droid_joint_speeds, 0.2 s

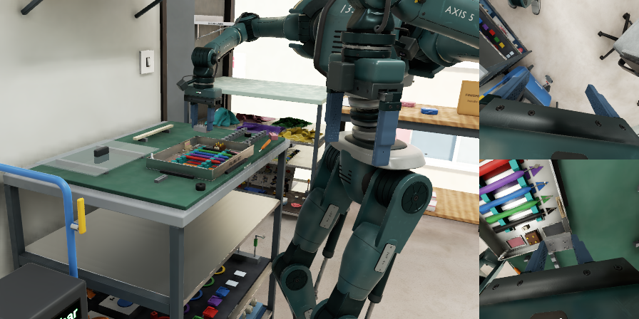R joints 86 76 -106 120 -102 73 5, 357 -334 925, 1 0 -100, 65 -76 1, 47. L joints 18 86 -4 105 90 -105 16, 360 479 1089, 0 0 -100, 0 100 0, 110. Torso joints 459. Base. Camera 725 993 1251, -34 -89 -30, -94 34 4

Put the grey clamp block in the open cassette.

[-0.24, -0.23, -0.10, -0.10, -0.20, -0.22, -0.17, 0.67, -0.01, 0.01, 0.00, 0.00, 0.00, 0.01, 0.00, 0.00, 0.000, 0.000, 0.000, 0.00]
